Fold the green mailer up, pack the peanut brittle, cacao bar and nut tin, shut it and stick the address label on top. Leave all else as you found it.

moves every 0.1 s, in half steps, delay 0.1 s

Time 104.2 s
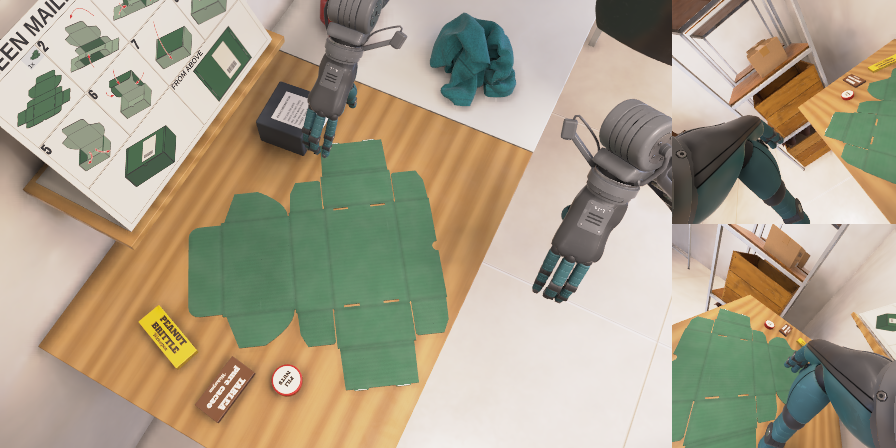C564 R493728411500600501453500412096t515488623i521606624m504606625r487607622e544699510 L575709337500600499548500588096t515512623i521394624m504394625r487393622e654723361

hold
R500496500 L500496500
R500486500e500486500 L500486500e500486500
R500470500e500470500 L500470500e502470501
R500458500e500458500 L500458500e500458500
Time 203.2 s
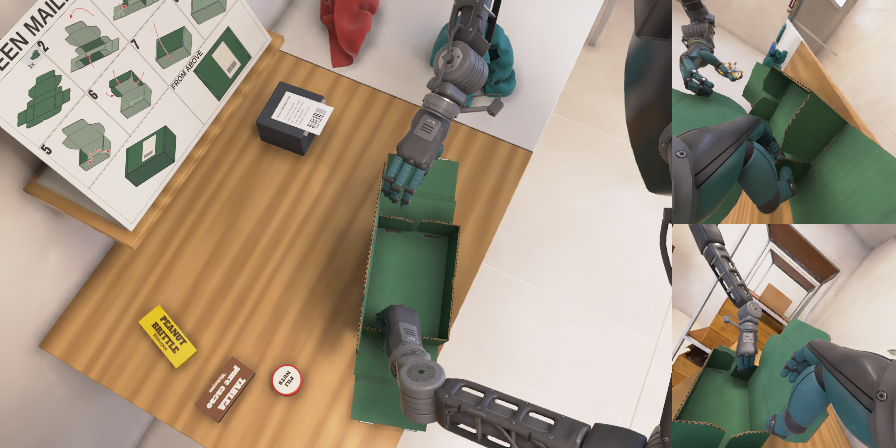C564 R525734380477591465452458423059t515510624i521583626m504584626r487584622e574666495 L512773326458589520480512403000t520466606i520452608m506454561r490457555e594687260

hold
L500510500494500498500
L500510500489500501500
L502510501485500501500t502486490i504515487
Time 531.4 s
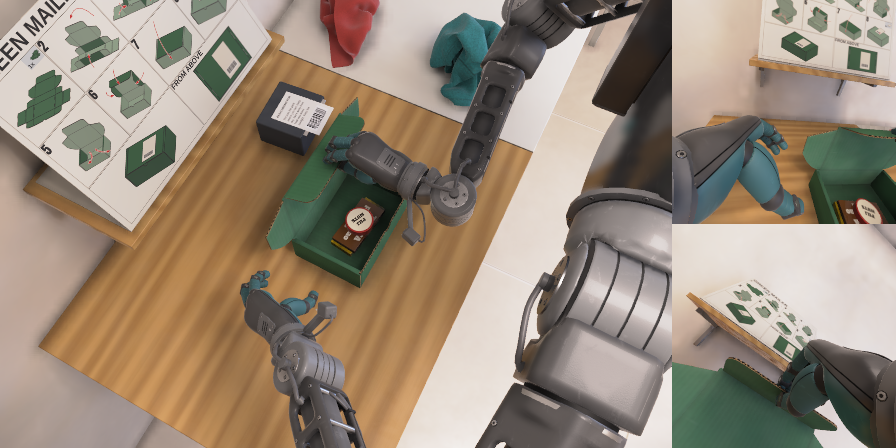C564 R491721388433561542448421532000t513539624i521551625m506551624r489543556e578688437 L471731334523574563594500466072t515497624i524410625m507410625r490460566e513648225

Rt502516494i499491497m500492496 Lt500488500i500512500m500512500
Rt500499500i500499500m500499500
Rt500498500i500502500m500502500 Lt500488500i500511500m500512500
Rt500496500i500505500m500504500 Lt500490500i500510500m500511500
Rt500491500i500512501m500512500r500499502 Lt500492500i500505500m500506500
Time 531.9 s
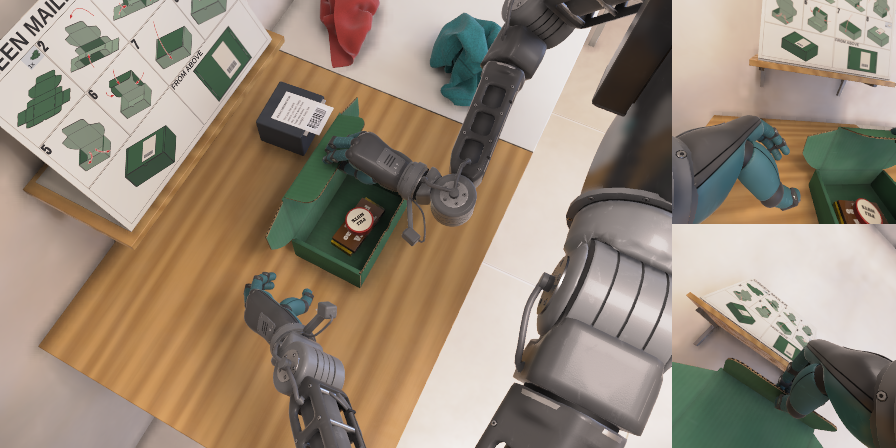C564 R491721388433561542448421532002t513536624i521552626m506553625r489543556e578688437 L471731334523574563594500466047t515485624i524422626m507422626r490460566e513648225

Rt501484500i500519500m500516500r500499505 Lt500498500i500506500m500505500
R500500500t501488500i501515499m500515500r500499506 Lt500497500
Rt501494500i502509499m500509501r501499506 Lm500503499
Rr501499505 Lt501490498i499506499m499506498r500500498
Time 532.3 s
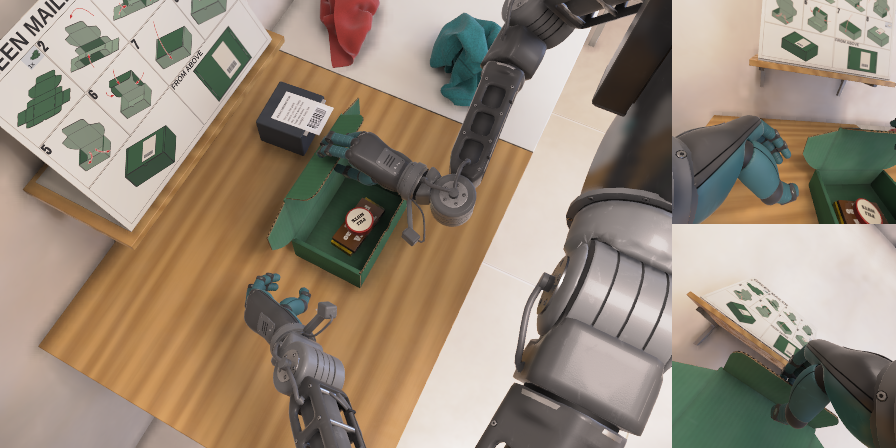C564 R491721388433561542448421532030t514523624i522568626m506567624r489542560e578688437 L471731334523574563594500466036t515480624i524429626m507428626r490460566e513648225

Rr501499504 Lt500499500i499500500m499500500r500500501
Li500499500m500498501r500500501
Rr500500501
hold
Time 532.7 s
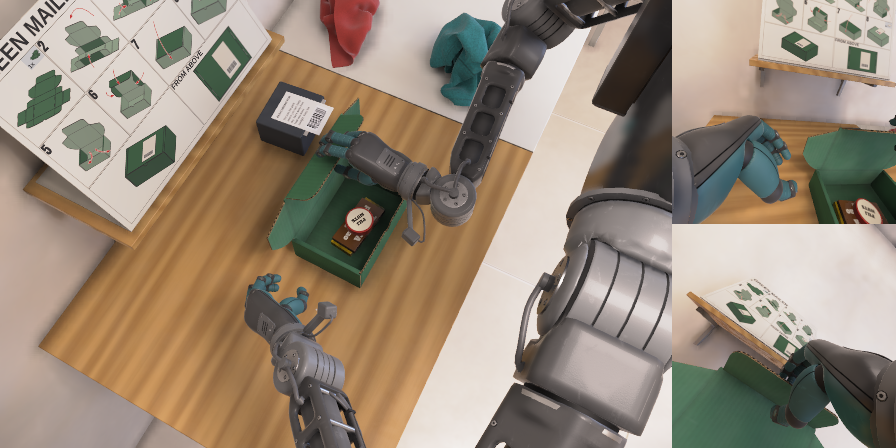C564 R491721388433561542448421532034t515523624i523571625m506571625r490540566e578688437 L471731334523574563594500466032t515476624i523430625m506430625r490460566e513648225

hold
R508496496
R518486489e499498502
R531478483498500499500e501498503
R537474483499500497500e513504505
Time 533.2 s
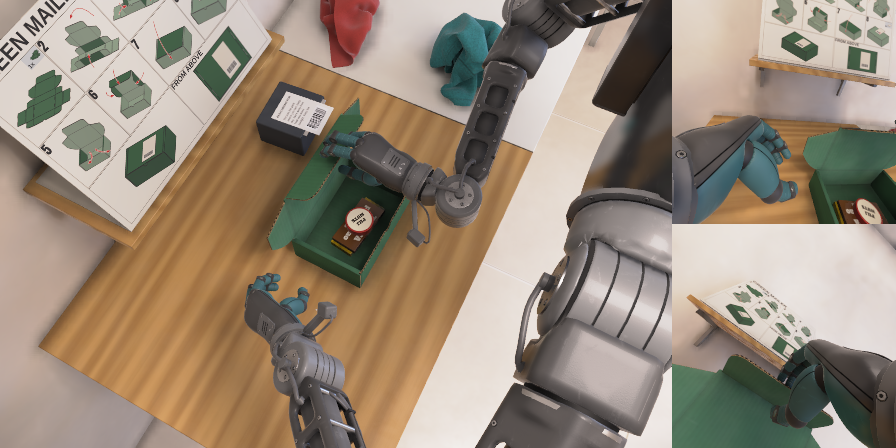C564 R494719386433561542448421532034t515523624i523571625m506571625r490540566e578688438 L471731334523574563594500466033t515477624i524429625m506429626r490460566e513648225

R544480500497494490500e541508522
R549488529495486484500e558492558
R550494551493480477500
R548496559492478474500
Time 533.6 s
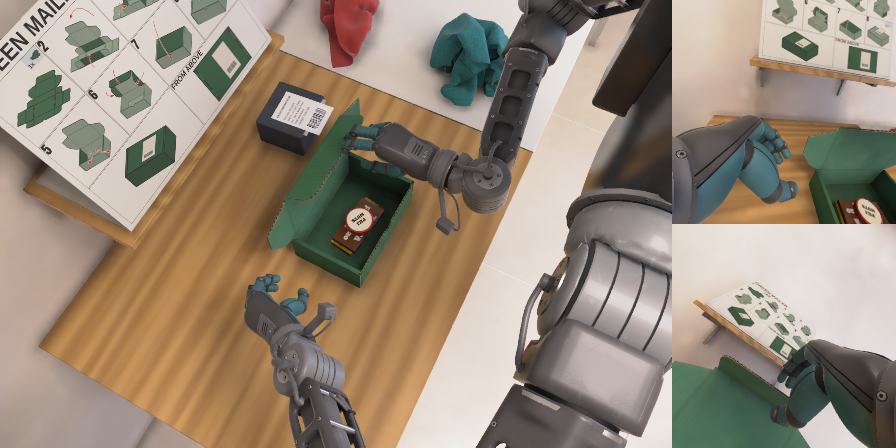C564 R504716389436568535439427531034t515523624i523571625m506571625r490540566e586687444 L471731334523574563594500466033t515477624i524429625m506429626r490460566e513648225

R548498557490478473500
R548500557490480473500e565432581
R545502560488482475500e567424576 L496500507
R542504563482484477500e577420566 L488496517499504502500
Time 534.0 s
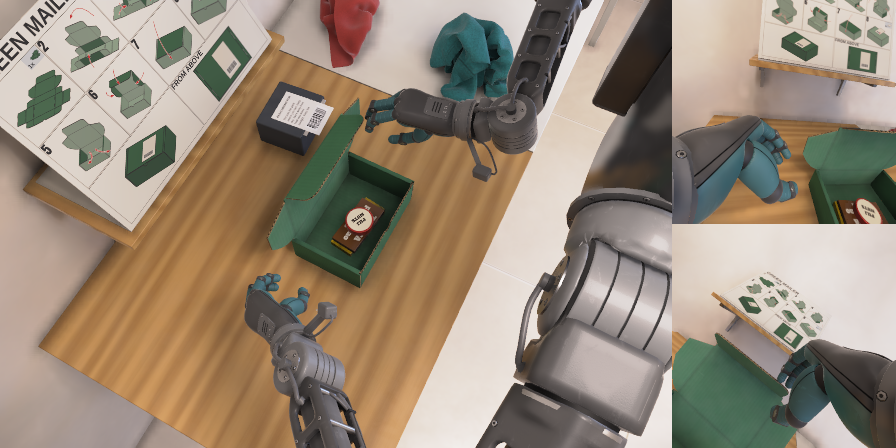C564 R515716400446582520422443525034t515523624i523571625m506571625r490540566e600676462 L471731334523574563594500466033t515477624i524429625m506429626r490460566e513648225

R536506561475488479500e579422554 L483492524501506503500
R529508558470496483500e571430539 L481490525500506500500
R521510551468502489500 L481492523500506500500
R514512547467508493500 L481490525500508500500
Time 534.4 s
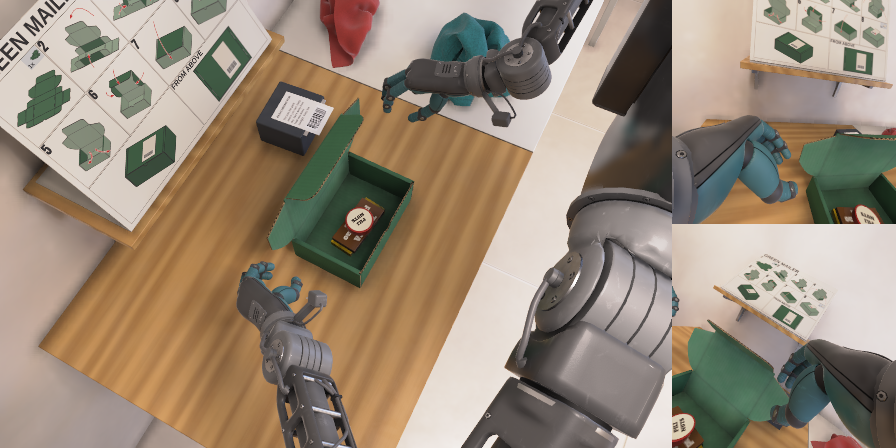C564 R523718412457590500414459529034t515523624i523571625m506571625r490540566e616659473 L468730339525575562593500463033t515477624i524429625m506429626r490460566e509649227

R510514544467510493500 L485492525500508500500
R507514541466512495500 L481490525500506500500
R504514537468512495500 L481494523500506500500
R505516534468512495500 L481492525500506500500
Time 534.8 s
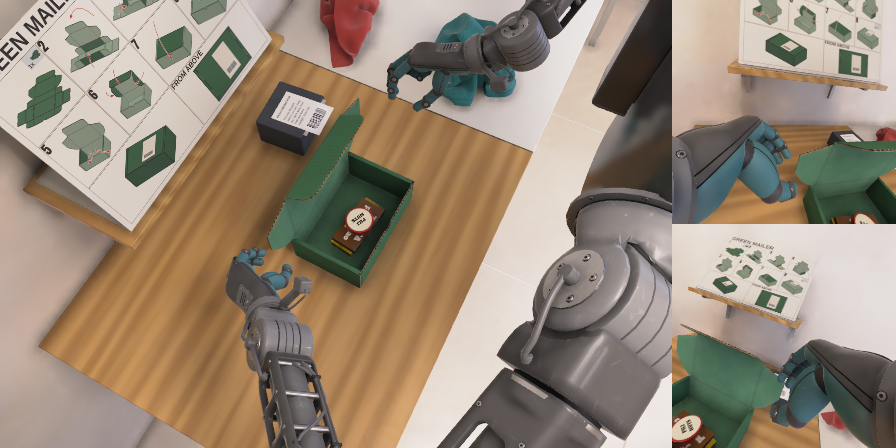C564 R525720420459589481415471545034t515523624i523571625m506571625r490540566e627651475 L464728344528574561591500458033t515477624i524429625m506429626r490460566e503648232

R503514535467514497500 L483492526500506500500
R501514534467514497500 L483492526500506500500
R497516535467512497500 L483492526500506500500
R490516535467510497500 L483492526500508500500
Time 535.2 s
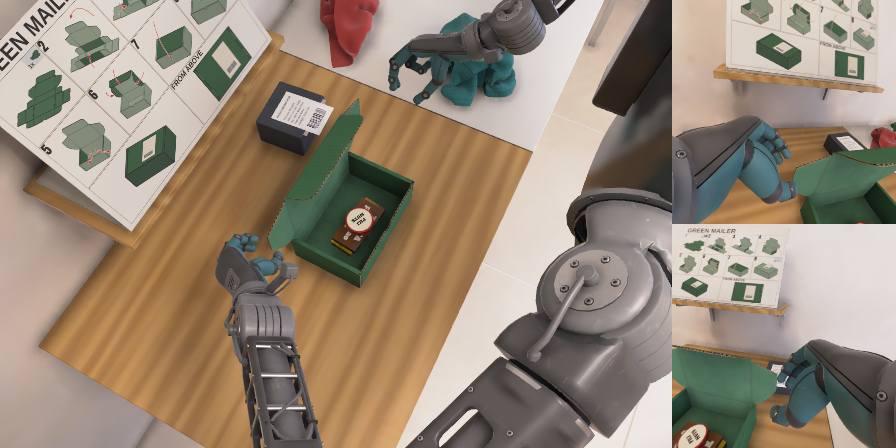C564 R526723426458583463420485558034t515523624i523571625m506571625r490540566e632648476 L461727350531574559589500454033t515477624i524429625m506429626r490460566e497646237

R472514533472504497500 L485494518
R445510530476494496500 L490496509
R425504521484484497500e438502508 L497500501
R413500513494478498500e416494511
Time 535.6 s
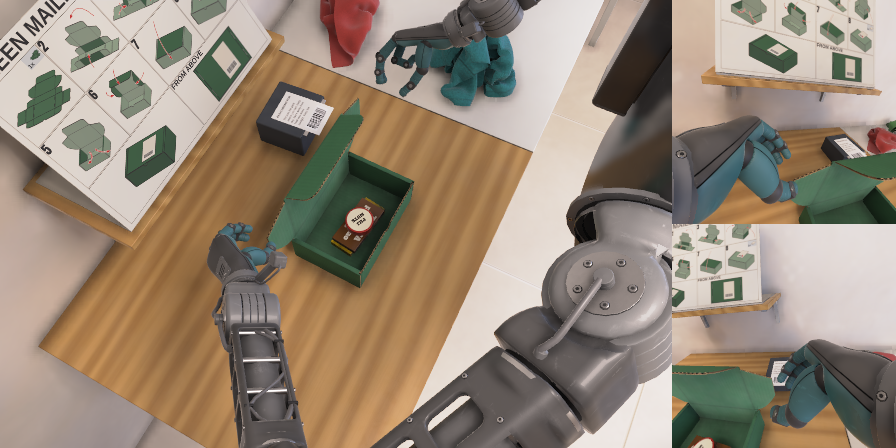C564 R518726432460575447419499559034t515523624i523571625m506571625r490540566e630647476 L458726353533574558587500451033t515477624i524429625m506429626r490460566e492643242

R430496508500482500500
R465498503
hold
R502500501
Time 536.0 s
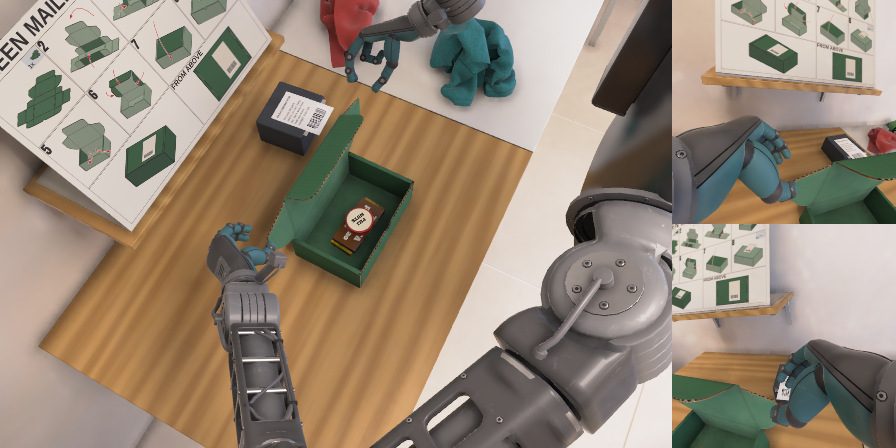C564 R506726433466574442414500551034t515523624i523571625m506571625r490540566e617646478 L458725353533574558587500451033t515477624i524429625m506429626r490460566e492643242

hold
hold
R500500500500498500500
R500502500
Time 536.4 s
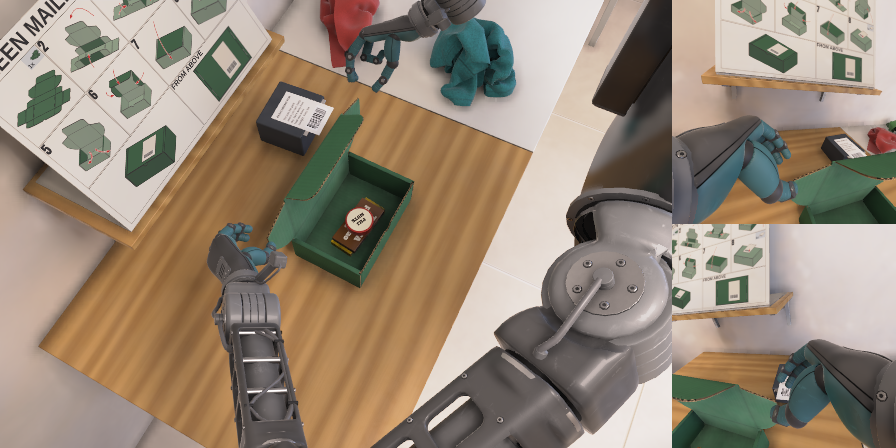C564 R506726434466574442414500551034t515523624i523571625m506571625r490540566e617646478 L458725353533574558587500451033t515477624i524429625m506429626r490460566e492643242

hold
R503502499
hold
hold
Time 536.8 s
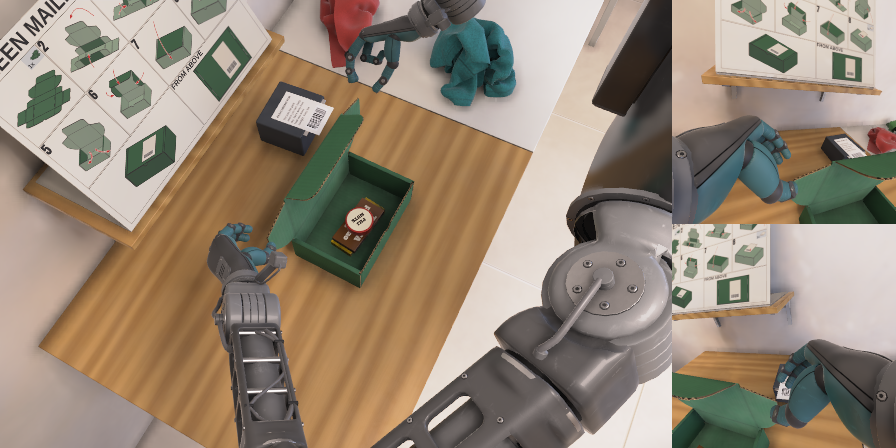C564 R507726433467574442413500550034t515523624i523571625m506571625r490540566e617646478 L458725353533574558587500451033t515477624i524429625m506429626r490460566e492643242

R491514489 L506514513500502500500
R484528478 L511528525
R481530475 L512532527
R486528478 L511530523
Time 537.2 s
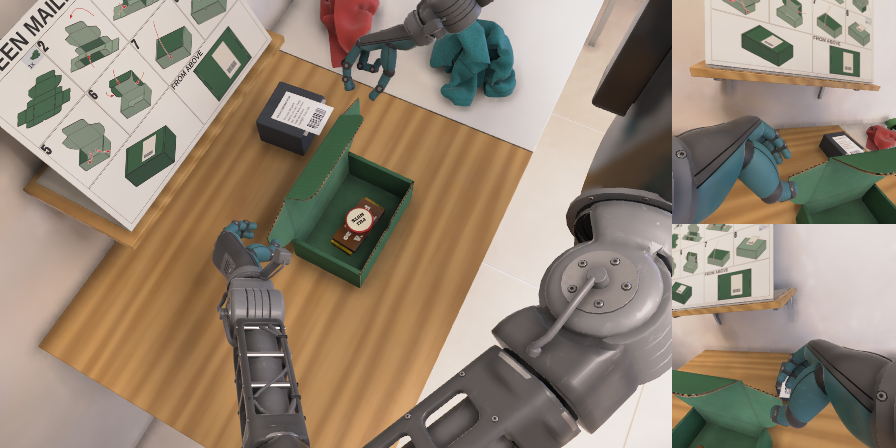C564 R504730431467574442413500550034t515523624i523571625m506571625r490540566e615649477 L460729356533574558587500450033t515477624i524429625m506429626r490460566e492646243

R488526479 L512526521
R489526477 L512526521
R488526479 L510526520
R489524482 L511524518
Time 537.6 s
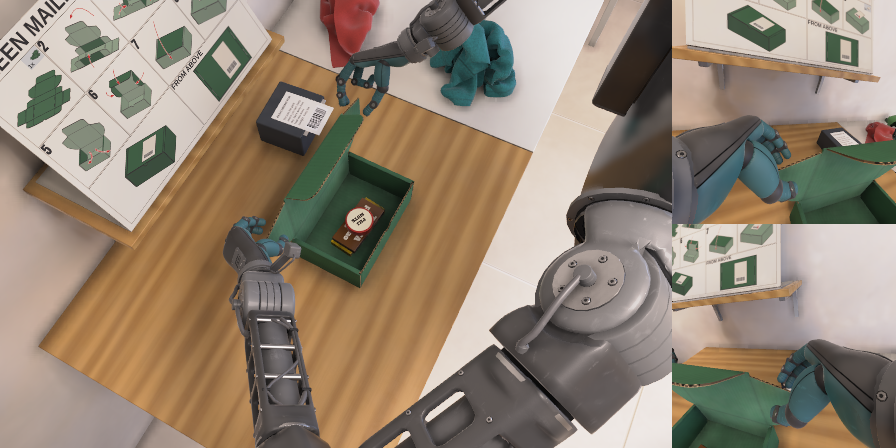C564 R502735426467574442413500550034t515523624i523571625m506571625r490540566e611655475 L463735361533574558587500450033t515477624i524429625m506429626r490460566e493654246

R493516489 L507514511
L501506503
hold
hold
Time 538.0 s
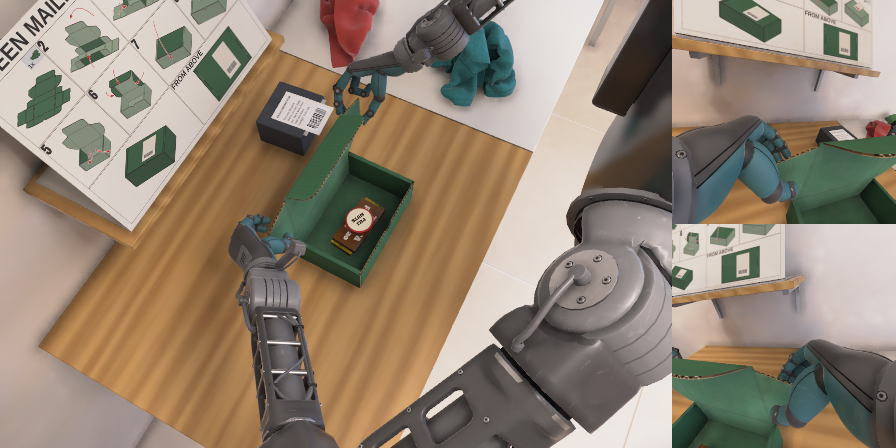C564 R500738424467574442413500550034t515523624i523571625m506571625r490540566e609659473 L464738363533574558587500450033t515477624i524429625m506429626r490460566e494659248

Rt500505500i500496500m500495500 Lt500495500i500505500m500506500
hold
Ri500496500m500494500 Lt500495500i500505500m500506500
Rt500504500i500496500m500494500 Lt500495500i500505500m500506500
Rt500504500i500496500m500494500 Lt500496500i500505500m500506500
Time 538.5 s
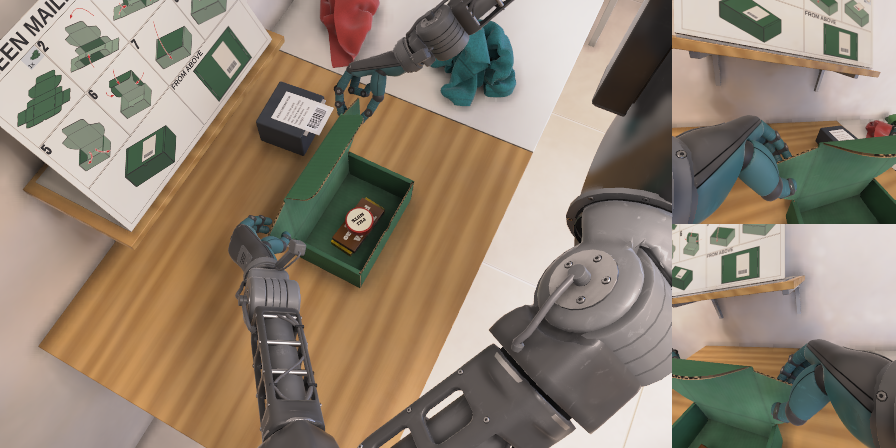C564 R500738424467574442414500550025t515527624i523568625m506566626r490540566e609659473 L464738363533574558587500450024t515473624i524434625m506435626r490460566e494659248

Ri500496500m500494500 Lt500496500i500505500m500506500
Rt500504500i500495500m500494500 Lt500496500i500506500m500506500
Rt500504500i500495500m500494500 Lt500495500i500506500m500506500
Rt500504500i500495500m500494500 Lt500495500i500506500m500506500
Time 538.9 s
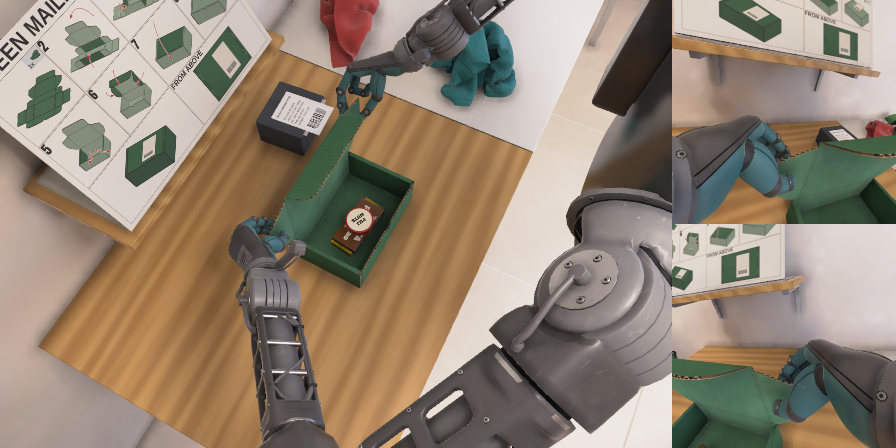C564 R500738424467574442414500550016t515531624i523563625m506560626r490540566e609659473 L464738363533574558587500450014t515469624i524439626m506441626r490460566e494659248

Rt500504500i500495500m500494499 Lt500495500i500506500m500506500
Rt500504500i500495500m500495499 Lt500495500i500506500
Rt500504500i500495500m500499499 Lt500497500
Rt500504500i500495500 Lt501494497i499503498m499504497r500500499
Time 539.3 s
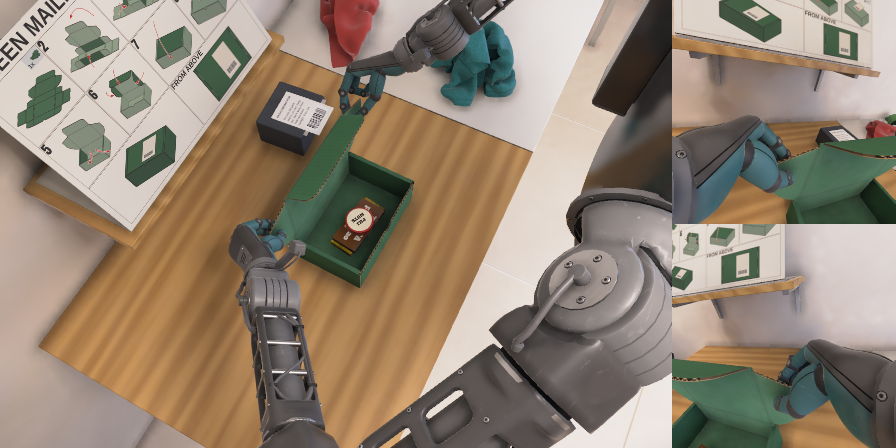C564 R500738424467574442414500550004t515536624i523557625m506553625r490540566e609659473 L464738363533574558587500450001t515464625i524447626m507448626r490460566e494659248

Rt500501500i500499500m500499500 Lt501487495i498505497m499507496r500500497
Rt501506497i499498498m499495498r500500499 Lt502482493i498507496m499509495
Rt501512495i499495497m499491496r500500497 Lt502483494r500500497
Rt502516494i498493497m499490495 Lr500500497
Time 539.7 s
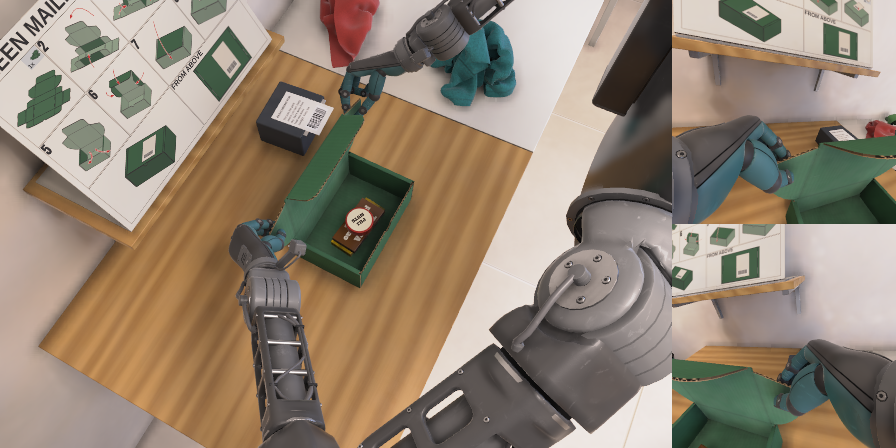C564 R500738424467574442414500550001t515537625i524554626m506553626r490540566e609659473 L464738363533574558587500450000t515462624i524448625m506449625r490460565e494659248

Ri499494498r500500497
Rt501515495r500500497 Lr500500497
Rm499492496
Rr500500497 Lr500499497
Rr500500497
hold
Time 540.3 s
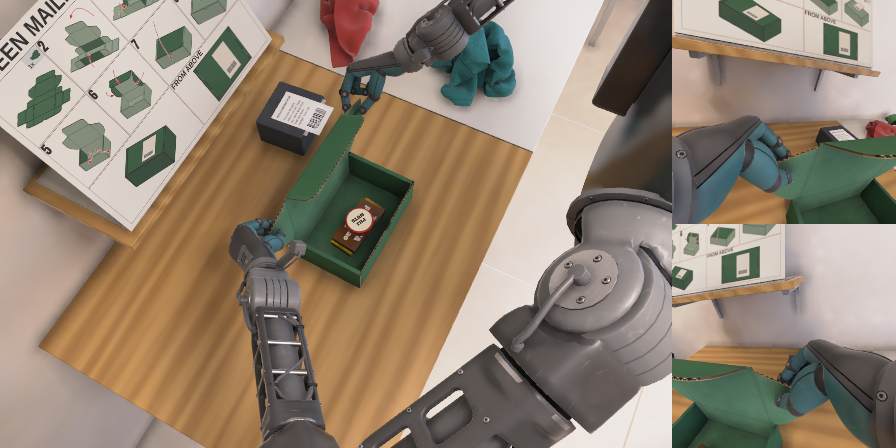C564 R500738424467574442413500550000t515539624i523553625m506552625r490541560e609659473 L464738363533574558587500450000t515462624i524449625m506449625r490459559e494659248

Rr500501498 L500498500r500499498
hold
L498498499
Rm500491495r499501499
hold
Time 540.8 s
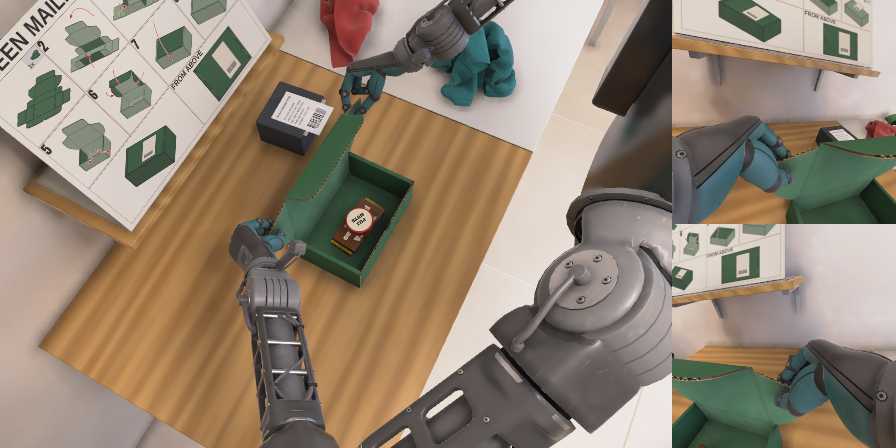C564 R500738424467574442414500550000t515539624i523553625m505552625r490542557e609659473 L464738363533574558587500450000t515462624i524449625m506449625r490458556e494659248

hold
R503502499500510500500 L503500499500492500500
R505502498500518500500 L505502498500484500500
R509506492500520500500e513520492 L510508495500480500500
R506506496500522500500e510518491 L509506499500478500500
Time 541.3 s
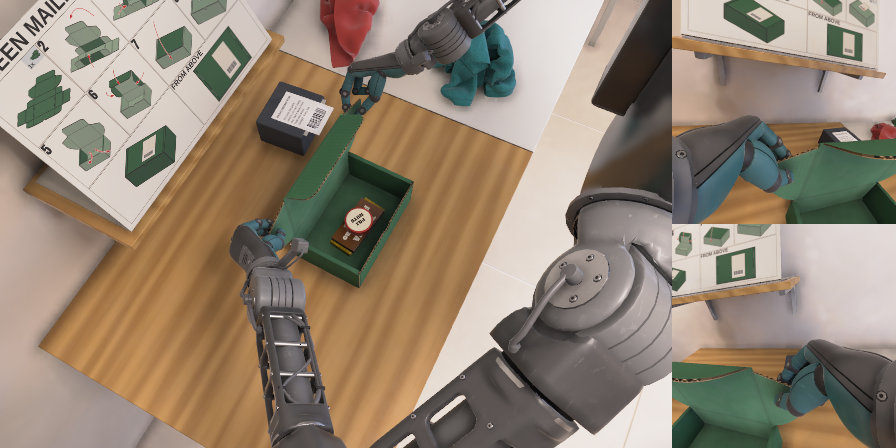C564 R500738424464574444416500554000t515539624i523552625m506552625r489542556e611661472 L464738363531574559589500454000t515462624i524449625m506449625r490458556e498663246

R506506494500524500500 L509506499500476500500
R511506491500528500500 L513506498500472500500e544542494
R511506491500530500500 L514506496501470498500e543540498
R510504491500528500500 L513506498501472498500i498505498m499510494r500499499e544542500
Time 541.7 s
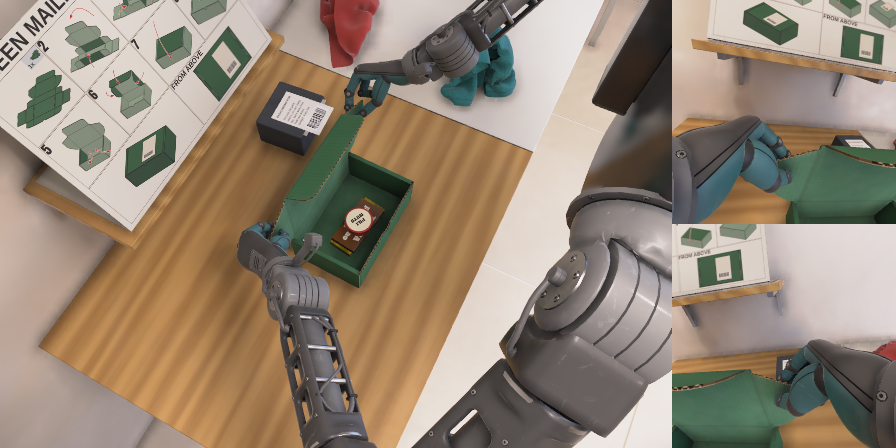C564 R501738424453574452428500569000t515539624i523552624m506552625r489542556e613666470 L465738362518574564596501472000t515461624i524449625m506448626r490458556e507671243

R510504489498526499500 L515506499498472499500e543540504
R510506489498526499500 L517504499498474499500
R508504488500526500500t501514495i499497499m499488494r500501499 L515504501500474500500
R509504486500526500500 L515504501500476500500
